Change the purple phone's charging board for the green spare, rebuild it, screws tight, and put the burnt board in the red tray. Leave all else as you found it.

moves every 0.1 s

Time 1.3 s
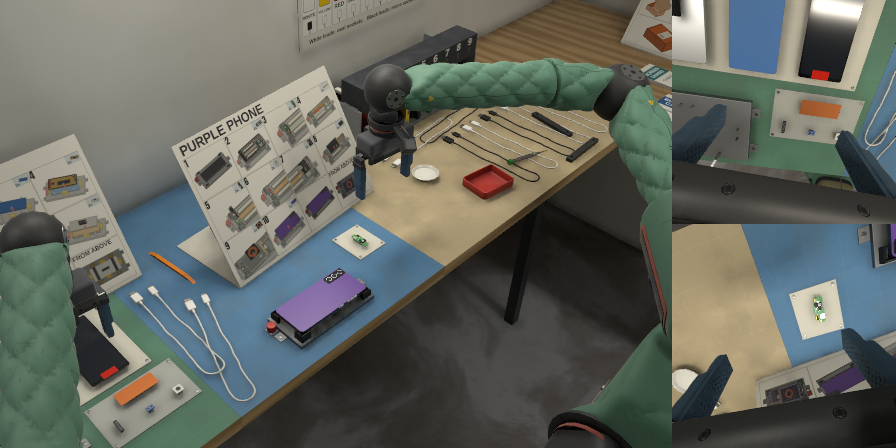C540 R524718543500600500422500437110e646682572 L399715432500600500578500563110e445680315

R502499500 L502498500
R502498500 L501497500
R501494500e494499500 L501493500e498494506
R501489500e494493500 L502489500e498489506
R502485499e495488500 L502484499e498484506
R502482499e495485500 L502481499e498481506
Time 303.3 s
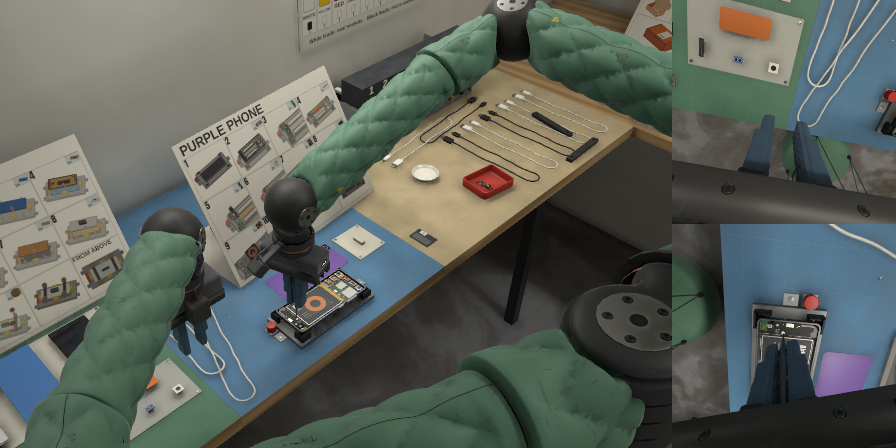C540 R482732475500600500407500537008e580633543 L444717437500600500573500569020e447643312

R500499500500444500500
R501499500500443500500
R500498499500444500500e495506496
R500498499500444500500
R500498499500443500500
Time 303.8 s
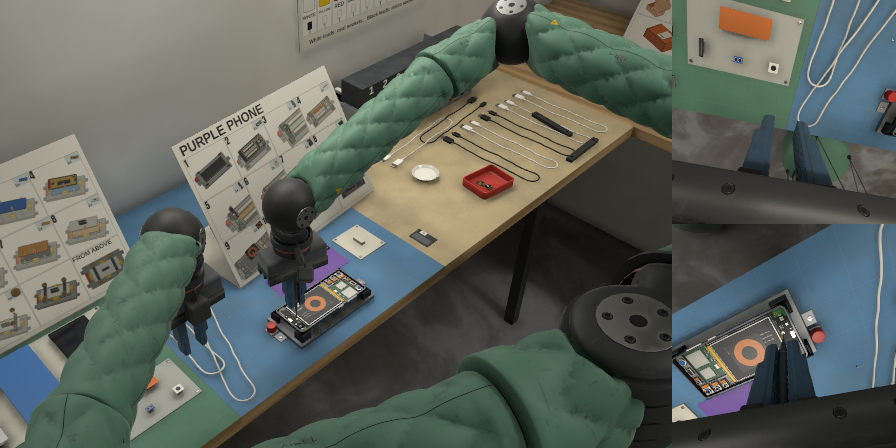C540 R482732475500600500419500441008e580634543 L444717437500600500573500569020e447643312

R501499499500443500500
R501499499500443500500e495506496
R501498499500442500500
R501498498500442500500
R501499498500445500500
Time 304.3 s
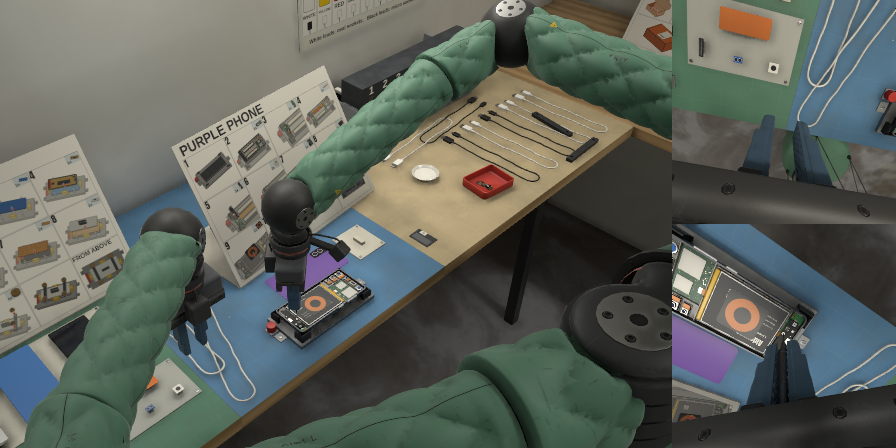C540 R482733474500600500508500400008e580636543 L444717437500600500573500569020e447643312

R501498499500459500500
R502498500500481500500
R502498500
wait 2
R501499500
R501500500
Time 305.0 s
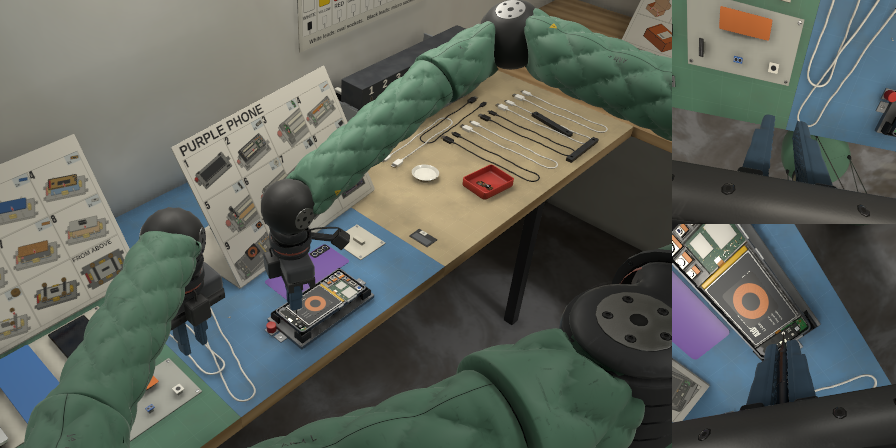C540 R481733474501600500534500406008e580637543 L444717437500600500573500569020e447643312

R501500500500506501500
R501500500500513501500
R502499500500523500500e494502495
R502499501500532500500
R501499501500537500500
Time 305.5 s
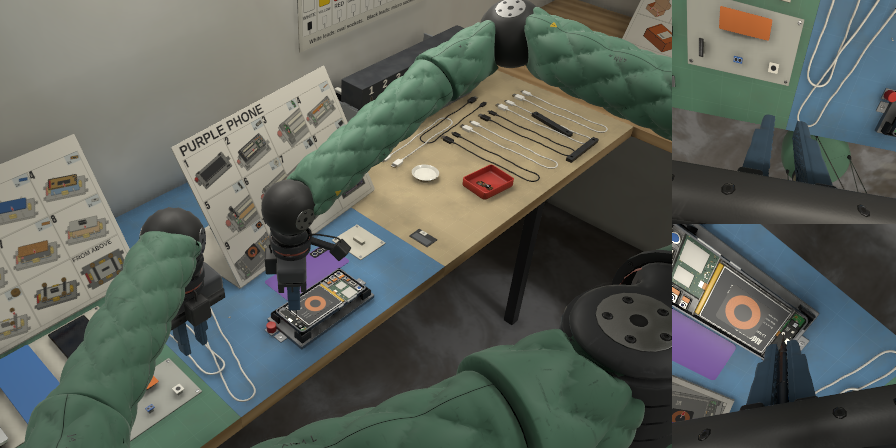C540 R481733474500600500497500400008e580636543 L444717437500600500573500569020e447643312

R502499501500539500500
R502499501500539500500
R502499500500538500500
R502499500500527500500
R502499500500512500500
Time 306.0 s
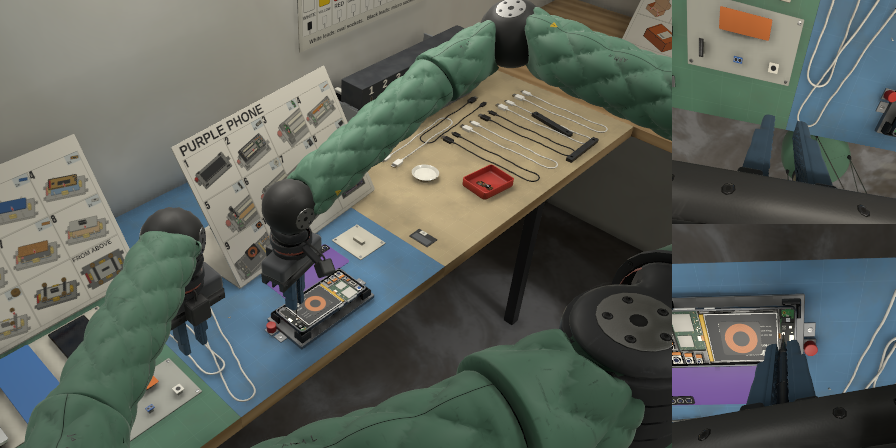C540 R482733475500600500442500419008e580636543 L444717437500600500573500569020e447643312

R502499500500503500500
hold
hold
R501499500500508500500
R502500500500518500500
R502500500500533500500e494502495
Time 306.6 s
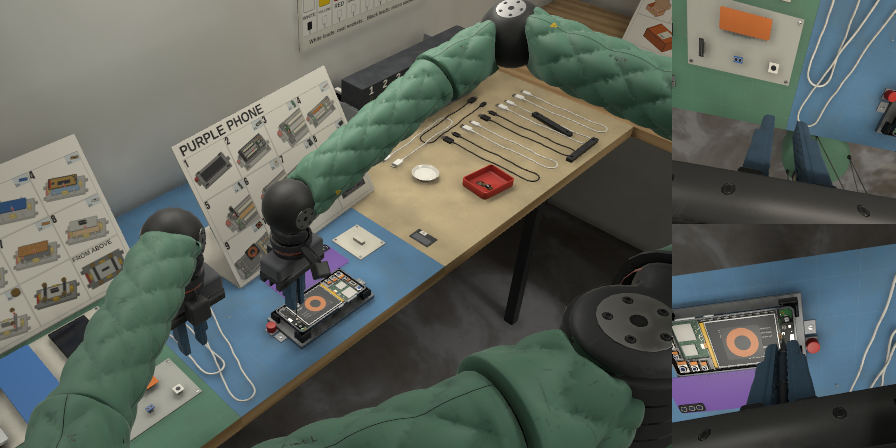C540 R482733475500600500432500427008e580636543 L444717437500600500573500569020e447643312

R503500500500547500500
R503500500500554500500
R503500500500556500500
R503500500500556500500
R503500499500557501500e495502496
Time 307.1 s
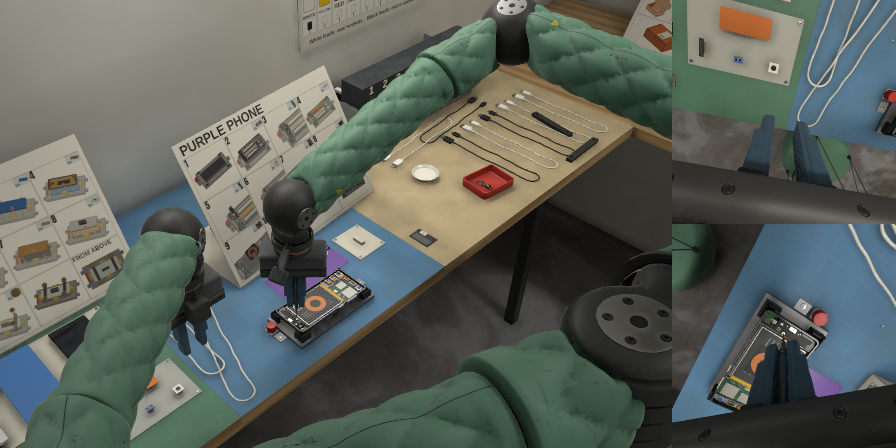C540 R482733475500600500400500510008e580635543 L444717437500600500573500569020e447643312

R503500499500557501500
R502500499500557500500
R502500499500557500500
R502500498500557500500e494502495
R502500498500556501500
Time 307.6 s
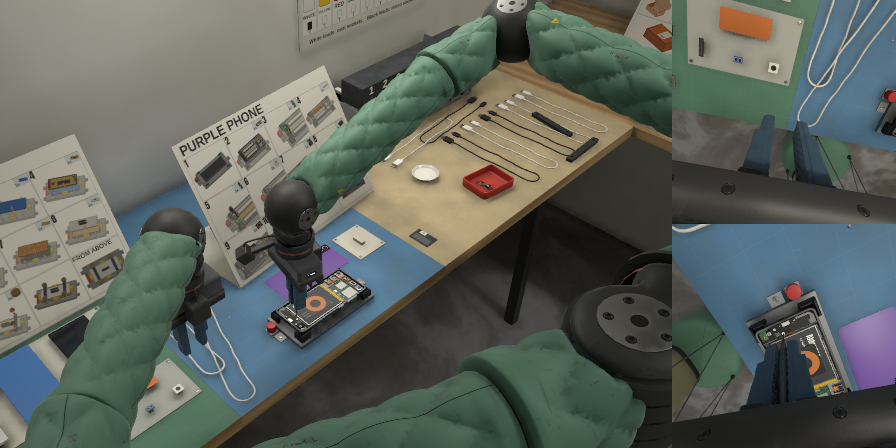C540 R483733475501600500456500590008e580633543 L444717437500600500573500569020e447643312

R502500498500556501500
R501500498500557501500
R501500498500556500500
R500500499500556500500e494502495
R500500499500556501500
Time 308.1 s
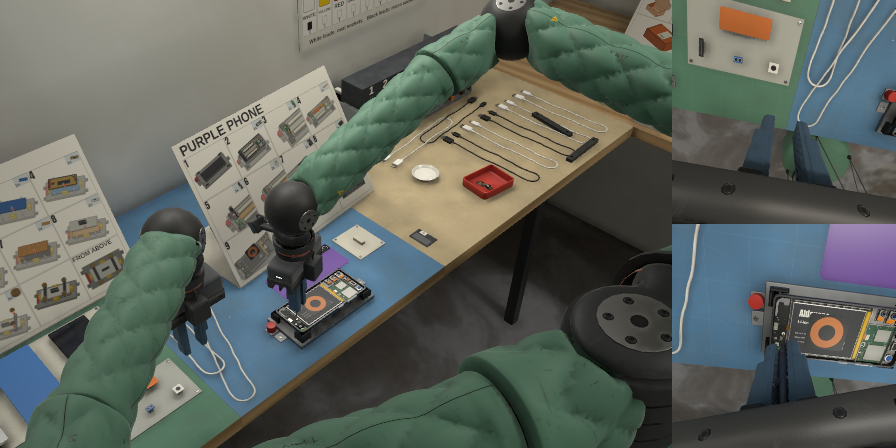C540 R483733474501600500553499585008e579632542 L444717437500600500573500569020e447643312

R500500499500555501500
R500500499500556501500e494503495
R500500500500557501500
R500500500500556501500
R500500500500556500500e493501494
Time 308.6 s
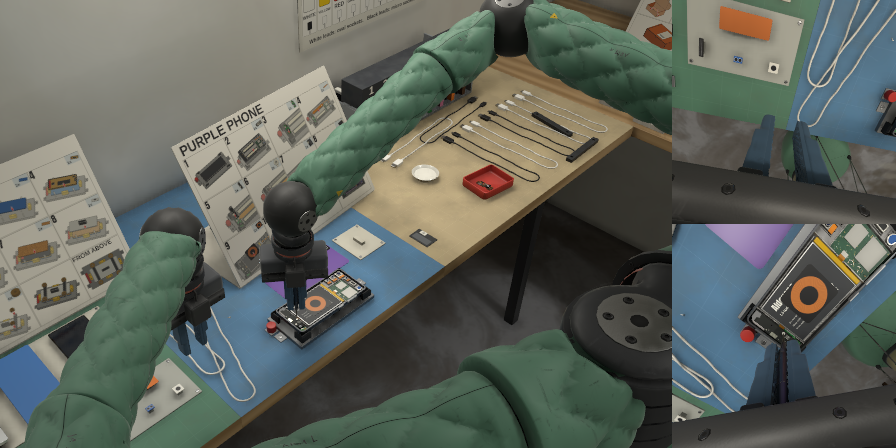C540 R482733473500600500600500501008e578630541 L444717437500600500573500569020e447643312

R500500500500552500500
R501500500500535501500
hold
R502500500500502500500
hold
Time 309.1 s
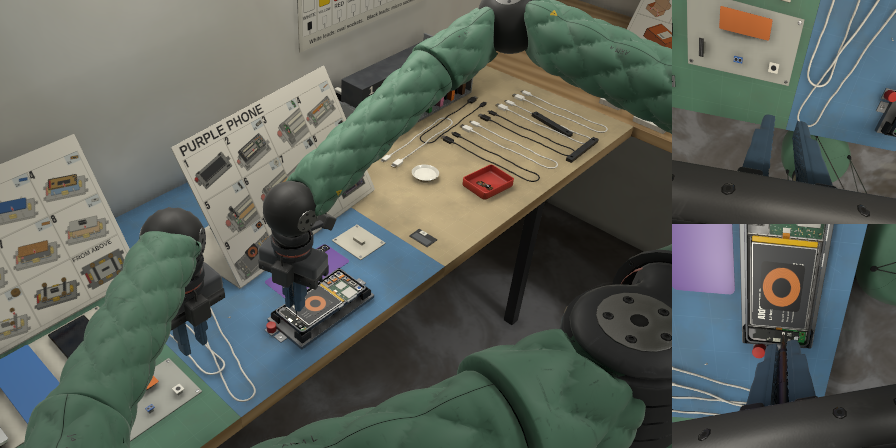C540 R482733473500600500588501453008e578628540 L444717437500600500573500569020e447643312

hold
R501498500
R502497500500496500500
R502497500500477500500
R502497500500456500500
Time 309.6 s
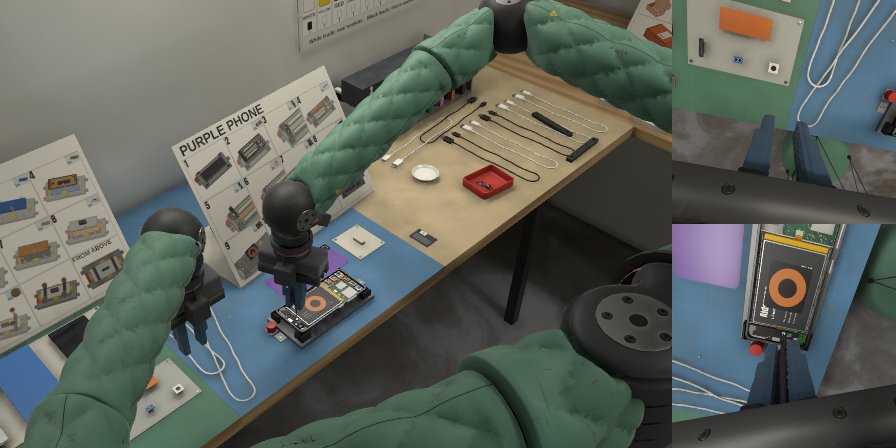C540 R482733474500600500596500472008e578628541 L444717437500600500573500569020e447643312

R503498499500445500500
R503498500500443500500
R503498500500443500500e498509499
R503498501500445500500
R503499501500444500500
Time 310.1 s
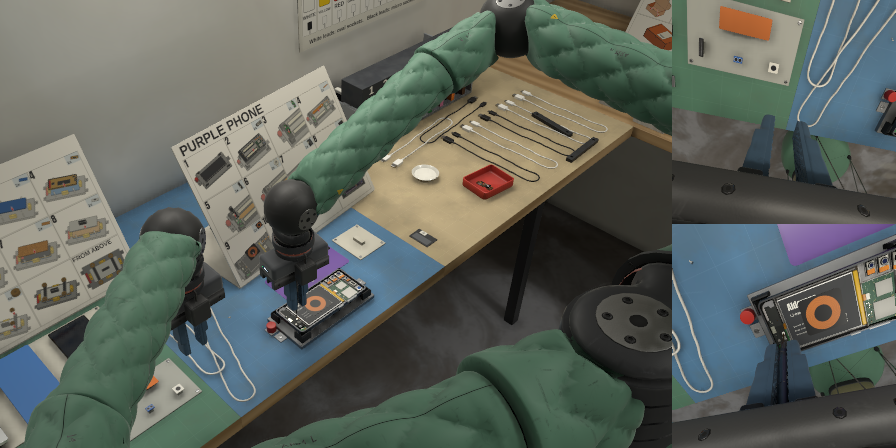C540 R483733474500600500575499567008e579630542 L444717437500600500573500569020e447643312

R502499501500443500500e498509499
R502498501500444500500
R501498501500444500500
R502499501500443500500
R501499501500443500500e497508498
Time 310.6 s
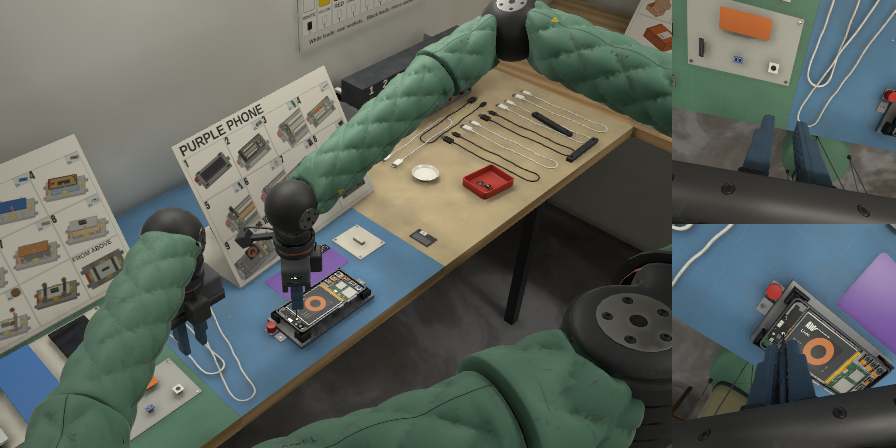C540 R483733474500600501483500599008e580633543 L444717437500600500573500569020e447643312

R501498501500444500500
R501498501500442500500
R501499500500442500500
R501499500500444500500e496508497
R500498500500443500500
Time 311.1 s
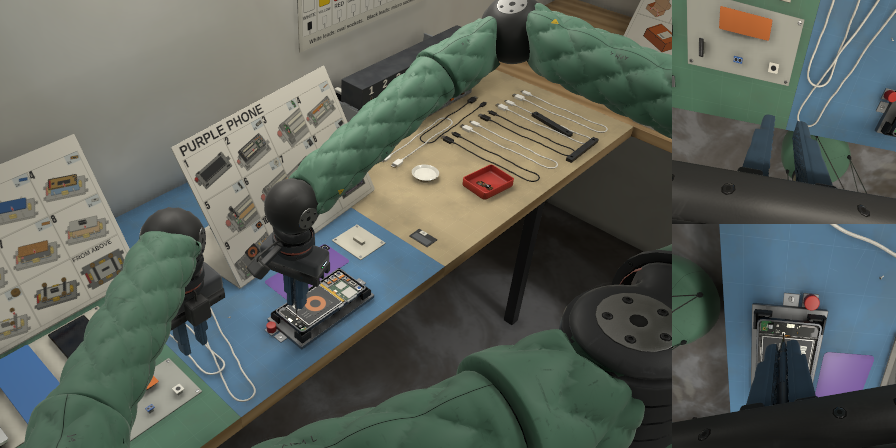C540 R482733475500600501407500537008e580634543 L444717437500600500573500569020e447643312

R500498500500444500500
R500498500500444500500
R500499500500443500500e495505496
R500498499500444500500
R500498499500444500500
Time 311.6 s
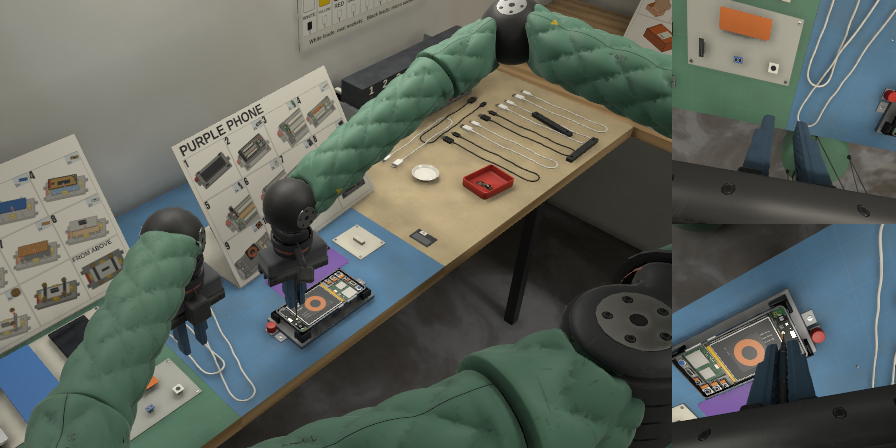C540 R482733475500600500419500441008e580635543 L444717437500600500573500569020e447643312

R501499499500444500500
R501498499500443500500
R501498498500443500500
R501498498500442500500e494504495
R501499499501444500500
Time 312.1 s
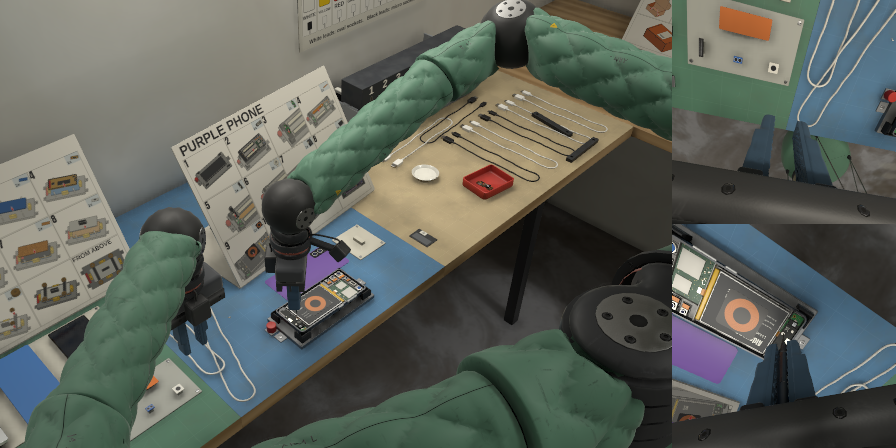C540 R481733474500600500508500400008e580636543 L444717437500600500573500569020e447643312

R501498499501459500500
R502498499500482500500
hold
hold
R501499500500500500500
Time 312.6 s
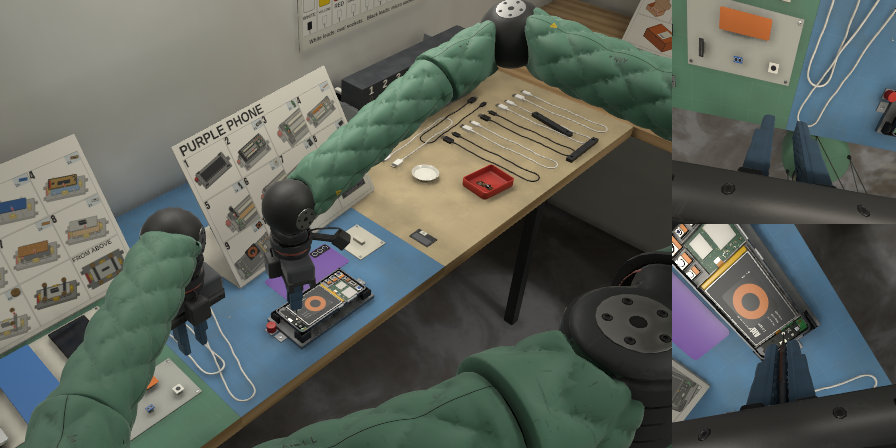C540 R482733474500600500533500406008e580636543 L444717437500600500573500569020e447643312

R501500500500501500500
R501500500500507500500
R501500500500516500500
R501499500500526500500
R502499501500534501500
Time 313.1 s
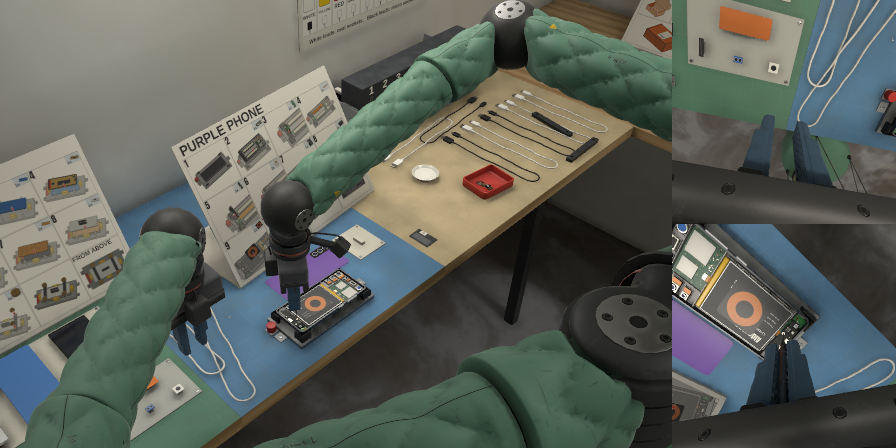C540 R481733474500600500506500400008e580637543 L444717437500600500573500569020e447643312

R502499501500538501500
R502499501500538500500
R502499501500539500500e495503496
R502499500500536500500
R502499500500523500500
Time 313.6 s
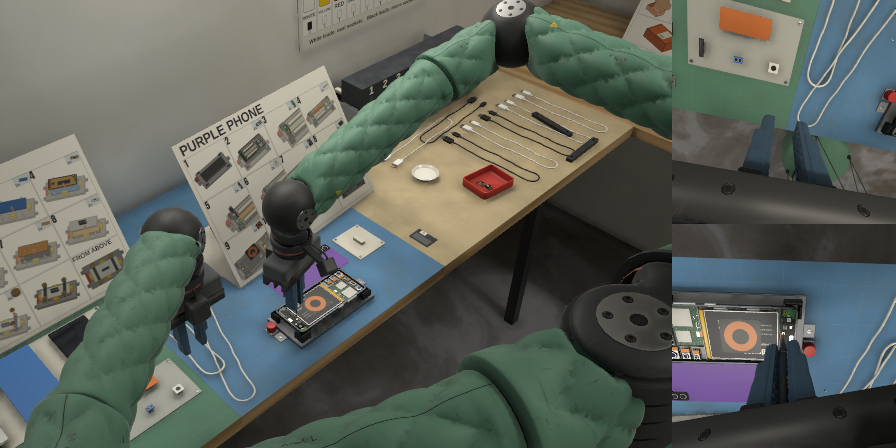C540 R482733475500600500444500417008e580636543 L444717437500600500573500569020e447643312

R501499500500509500500
hold
R501499500500500500500
hold
R502499500500501500500
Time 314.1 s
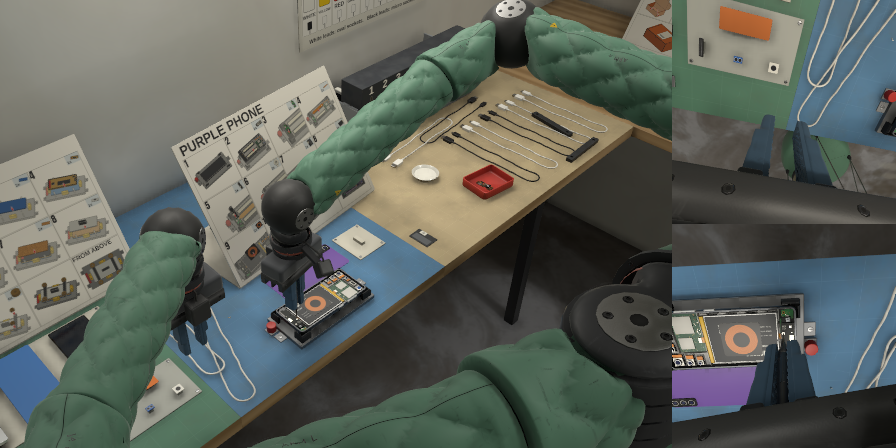C540 R481733475500600500441500419008e580636543 L444717437500600500573500569020e447643312

R502499500500508500500
R502500500500517500500
R502500500500533500500
R503500500500547501500e495503496
R503500500500556501500
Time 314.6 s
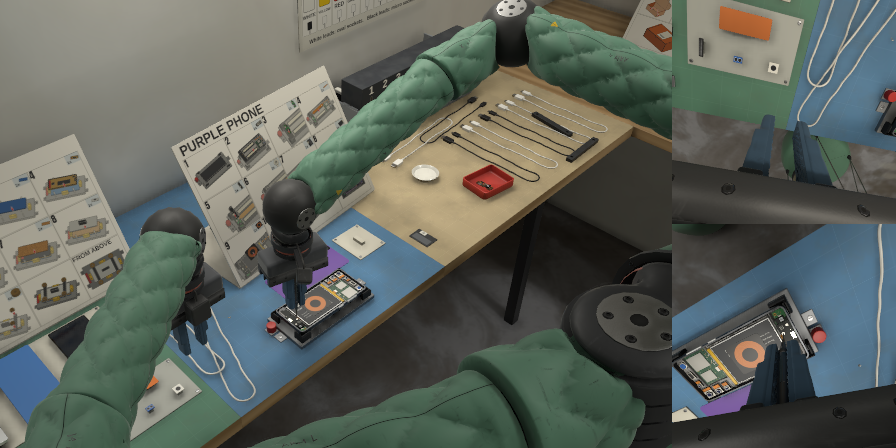C540 R482733475500600500408500461008e580636543 L444717437500600500573500569020e447643312

R503500500500557500500
R503500499500557500500
R503500499500557500500e495504496
R503500499500556500500
R502500499500557500500
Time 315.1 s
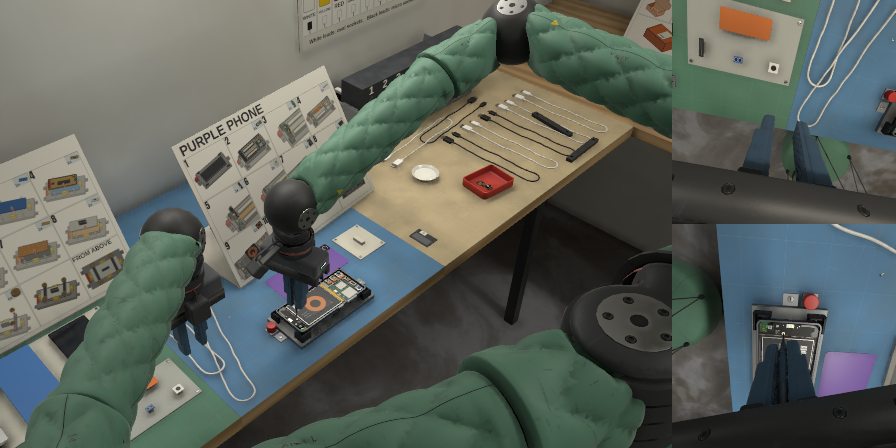C540 R483733475501600500418500558008e580635543 L444717437500600500573500569020e447643312

R502500498500556501500e495503496
R502500498500556501500
R502500498500557501500
R502500498500557501500e495504496
R501500498500556501500
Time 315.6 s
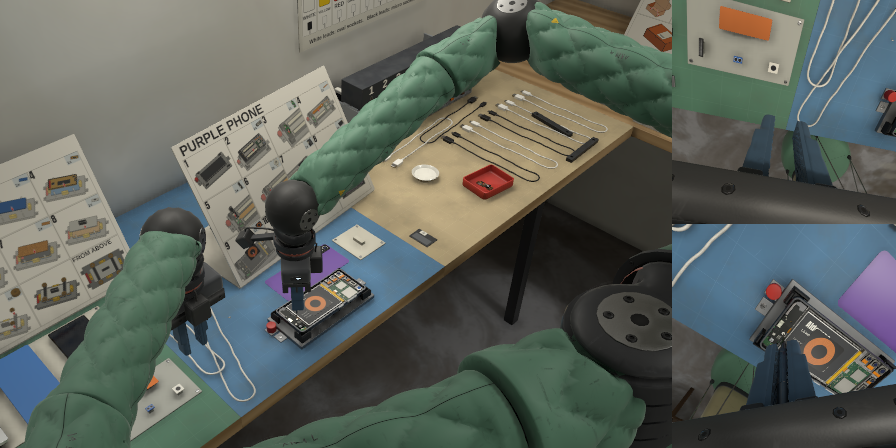C540 R483733474500600500505500600008e580633543 L444717437500600500573500569020e447643312

R501500498500557500500e494503495
R501500499500556500500
R500500499500556501500
R500500499500557501500e494503495
R500500499500556501500
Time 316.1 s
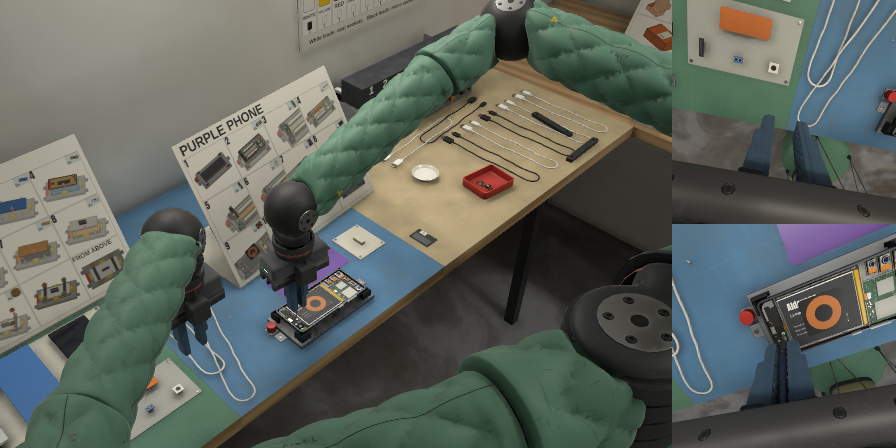C540 R482733474500600500587500549008e579632542 L444717437500600500573500569020e447643312

R500500499500556501500
R500500500500556500500e493501494
R500500500500556500500
R500500500500554501500
R501500500500535501500
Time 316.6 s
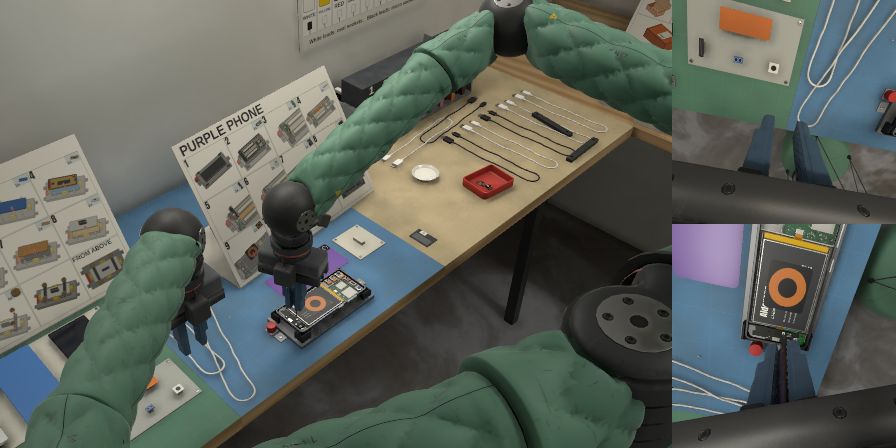C540 R482733473500600500590500457008e578630541 L444717437500600500573500569020e447643312

hold
R502500500500502500500
hold
hold
hold
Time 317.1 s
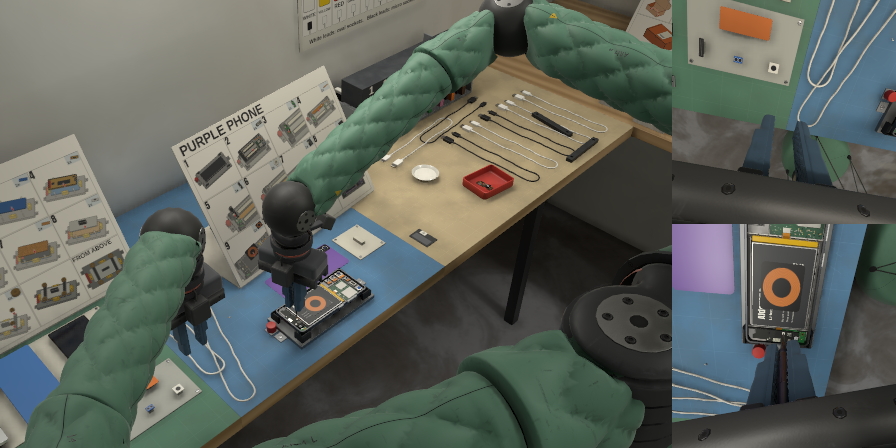C540 R482733473500600500588500453008e578630541 L444717437500600500573500569020e447643312

R502498500
R502497500500496500500
R502497500500478500500
R502497499500457500500
R503498499500446500500
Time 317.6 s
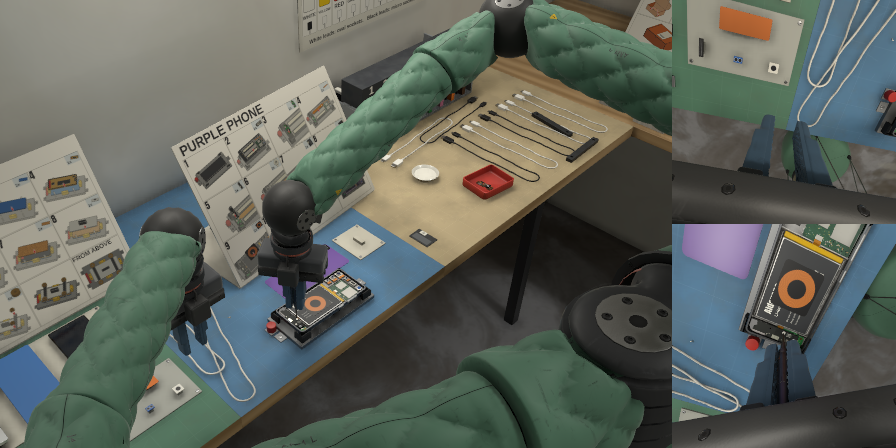C540 R482733473500600500600500492008e579630541 L444717437500600500573500569020e447643312

R503498500500443500500e498508499
R503498500500444500500
R502498501500444500500
R502499501500443500500
R502498501500444501500
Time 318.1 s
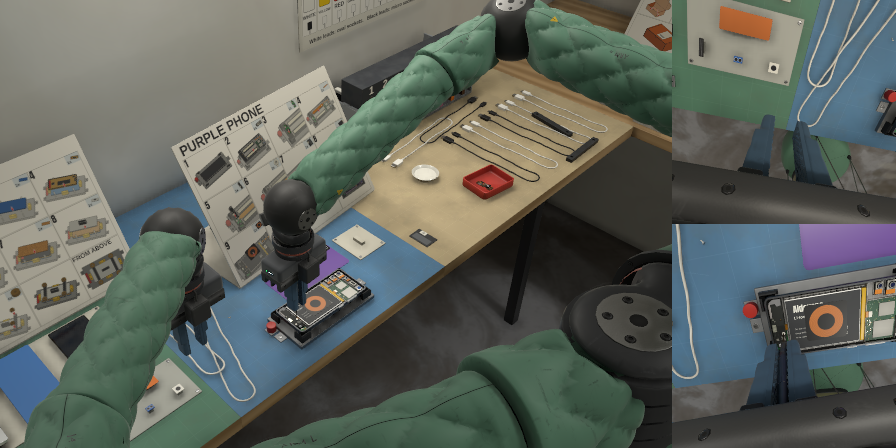C540 R482733474500600500560500580008e580632542 L444717437500600500573500569020e447643312

R502498501500443501500e497507498
R502499501500443500500
R502499501500444500500
R502499501500444500500
R501498501500443500500
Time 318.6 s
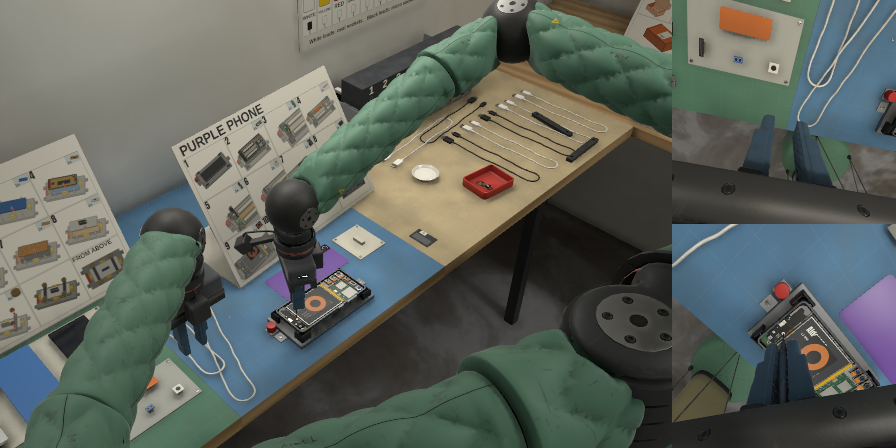C540 R483733474500600500463500593008e581634543 L444717437500600500573500569020e447643312

R501498501500442500500e496506497
R501498500500444500500
R500498500500444500500
R500499500500444500500
R500499500500443500500
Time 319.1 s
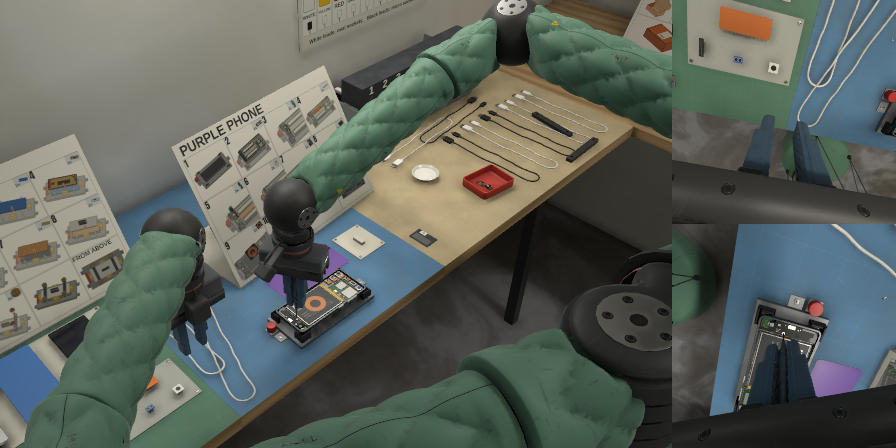C540 R482733475500600500402500518008e581635543 L444717437500600500573500569020e447643312

R500498500500443500500e495505496
R500498500500444500500
R500498499500444500500
R501499499500444500500
R500498499500444500500
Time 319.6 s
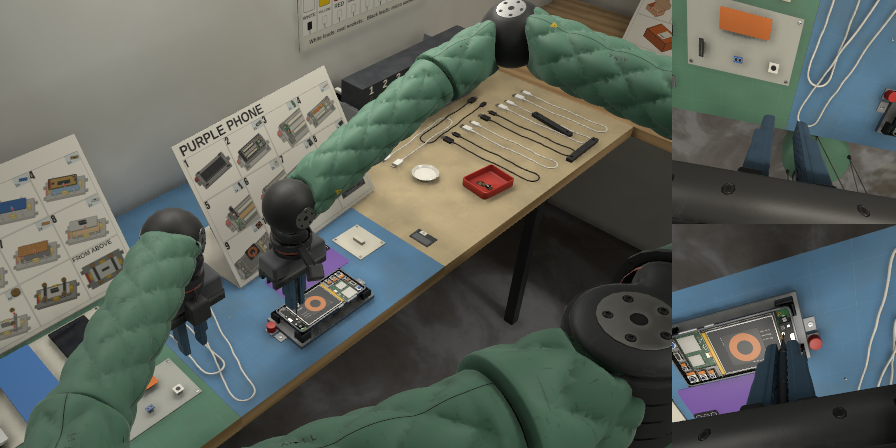C540 R482733475500600500433500426008e580636543 L444717437500600500573500569020e447643312

R501498499500443500500e494505495
R501499499500443500500
R501498499500443500500
R501498498500444500500
R502499499500459500500
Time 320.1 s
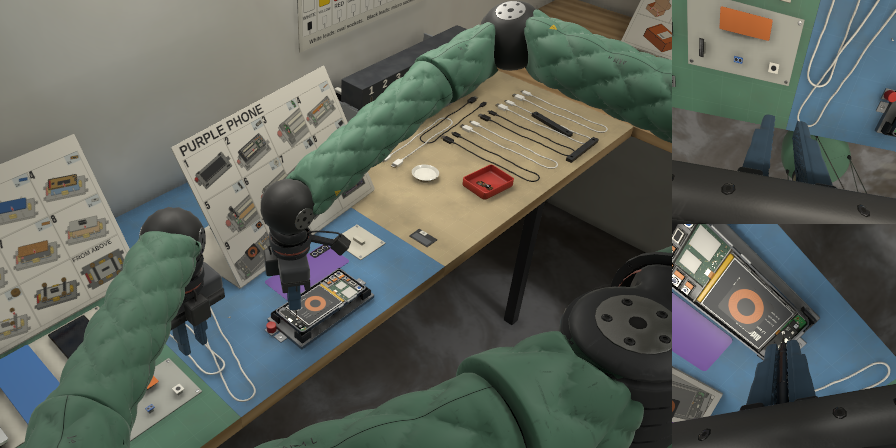C540 R481733474500600500518500402008e580637543 L444717437500600500573500569020e447643312

R502499499500482500500
R501498500500496501500
hold
R502498500500500500500
hold
R502499500
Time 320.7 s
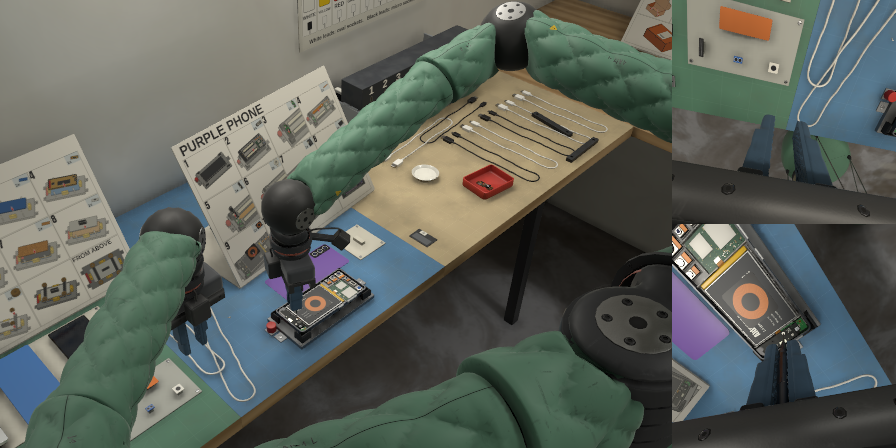C540 R482733474500600500534500406008e580637543 L444717437500600500573500569020e447643312

R501500500500505500500e494502495
R501500500500513500500
R501499500500523501500
R502499501500533501500
R502499501500537500500
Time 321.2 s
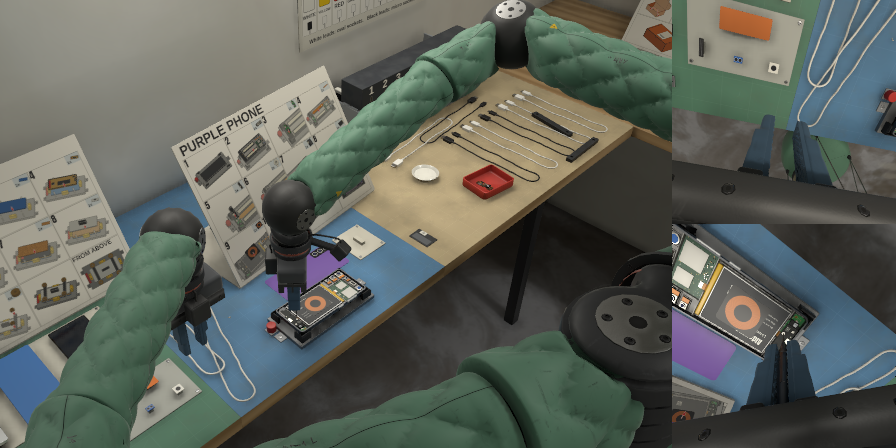C540 R481733474500600500503500400008e580637543 L444717437500600500573500569020e447643312

R502499501500538500500
R502499501500539500500
R502499501500539500500
R502499500500528500500
hold
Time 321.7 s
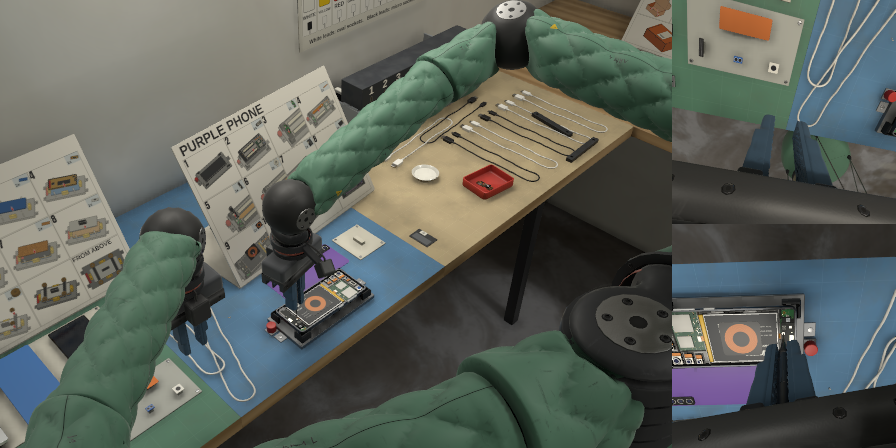C540 R482733475500600500443500418008e581637543 L444717437500600500573500569020e447643312

hold
hold
R502499500500508500500
R502500500500518500500e495503496
R502500500500534500500
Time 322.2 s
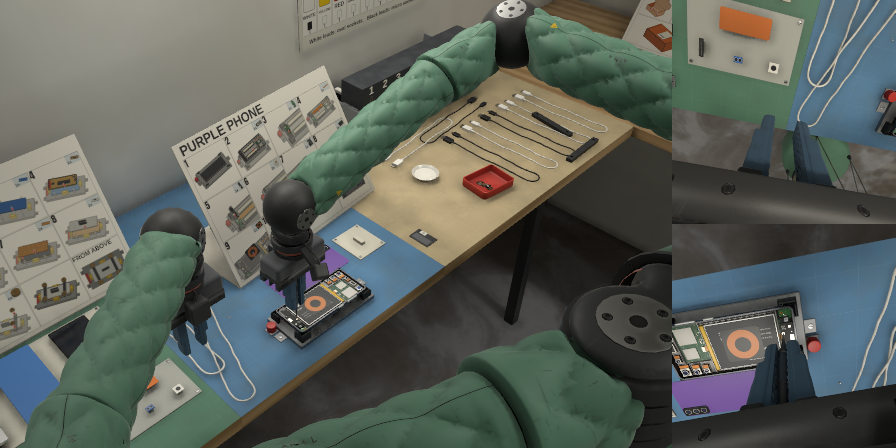C540 R482733475500600500428500430008e581636543 L444717437500600500573500569020e447643312

R502500500500547500500
R503500500500555500500
R503500500499557500500e496505497
R503500500499556500500
R503500499500556500500
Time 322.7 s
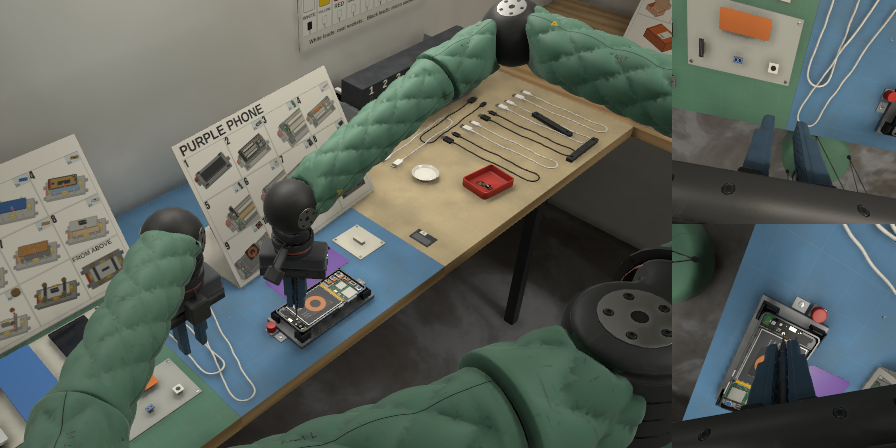C540 R482733475500600500402500520008e581636543 L444717437500600500573500569020e447642312

R503500499500557500500e496503496
R503500499500556500500 Le498504505
R502500499500557500500
R502500498500557500500
R502500498500557501500
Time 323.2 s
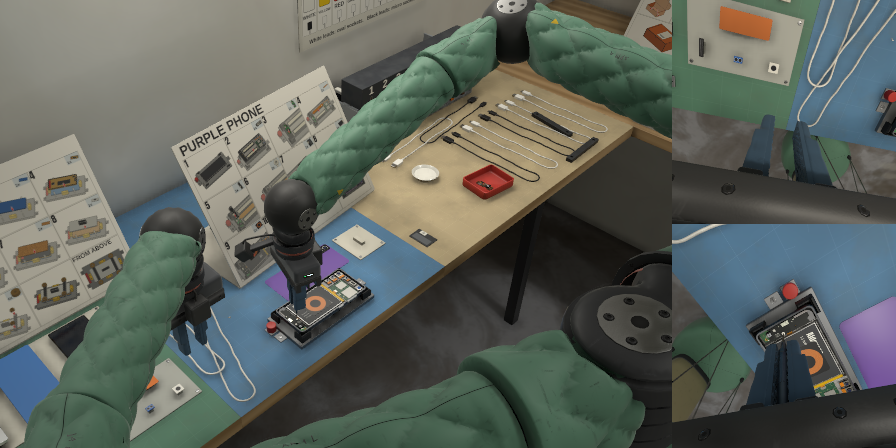C540 R483733474501600500466500594008e580634543 L444717437500600500573500569020e447643312

R502500498500557501500
R501500498500555500500
R501500498500556500500
R501500498500556500500
R501500499500556501500
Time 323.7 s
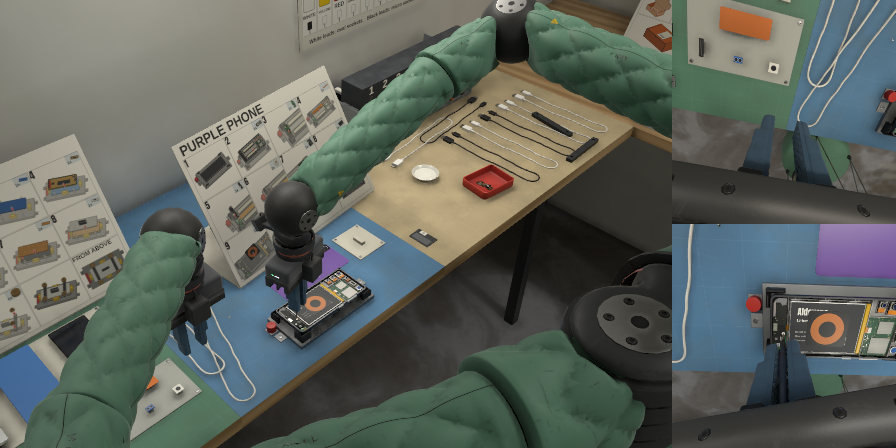C540 R483733474500600500560500580008e580634543 L444717437500600500573500569020e447643312

R500500499500557501500e494502495
R500500499500557500500
R500500499500556500500
R500500500500557500500
R500500500500556501500
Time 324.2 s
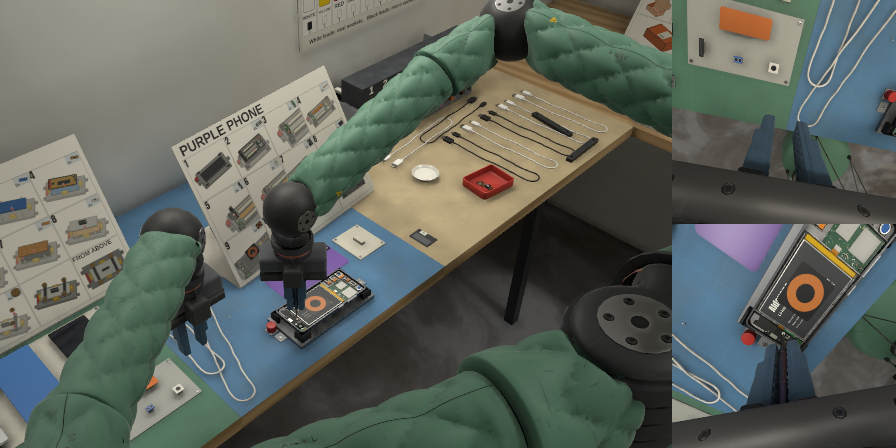C540 R482733473500600500600500491008e579632542 L444717437500600500573500569020e447643312

R500500500500553501500e494501495
R501500500500533500500
R501500500499513500500
hold
hold
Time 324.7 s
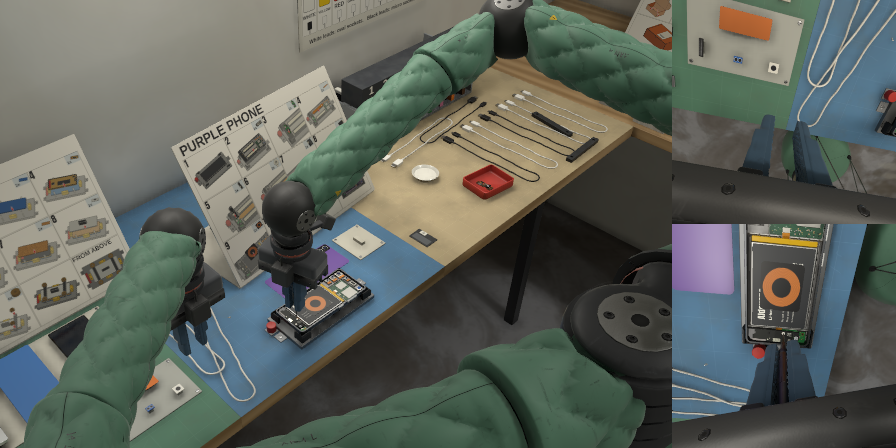C540 R482733473500600500588500453008e579631541 L444717437500600500573500569020e447642312

hold
R502498500
R502497500500496500500
R502497500500477500500
R502497500500456500500
R503497500500444500500
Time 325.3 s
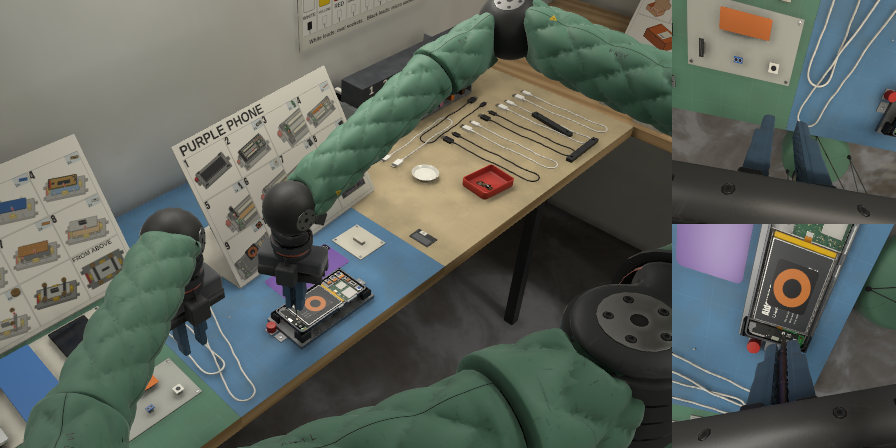C540 R482733473500600500598500483008e579632542 L444717437500600500573500569020e447642312

R503497500500444501500
R503498500500443501500e496506497
R503499500500443500500
R502499500501443500500
R502498501500442500500
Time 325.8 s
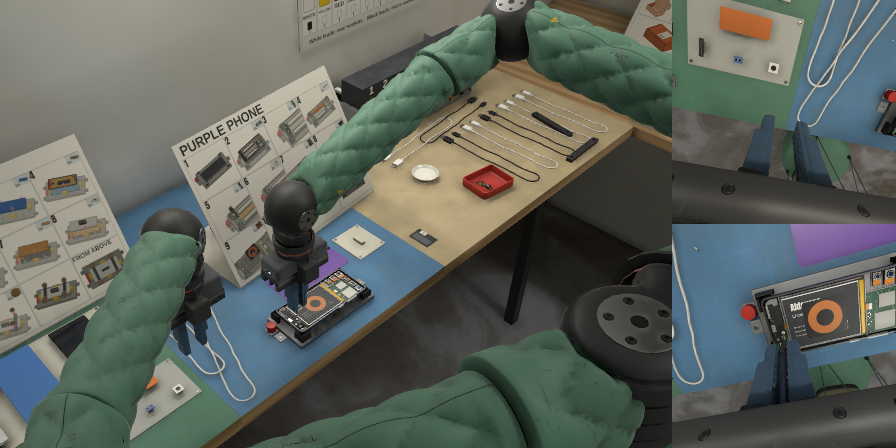C540 R483733474500600500566500575008e580633543 L444717437500600500573500569020e447643312

R502498501500443500500
R502498502500443500500
R502499501500443500500e496506497
R501499501500444500500
R501498500500442500500
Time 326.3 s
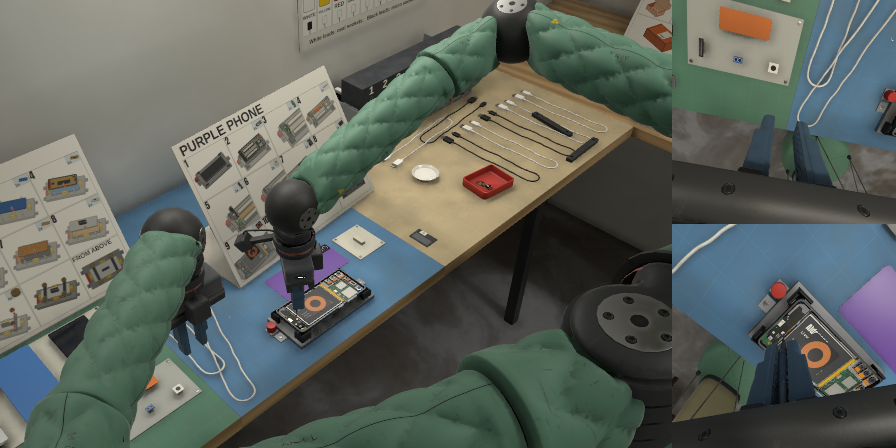C540 R483733474500600500481500598008e580634543 L444717437500600500573500569020e447642312

R501498501500442500500
R500498501500443500500
R500499501500443500500e495506496
R500499500500441500500
R500498500500442500500
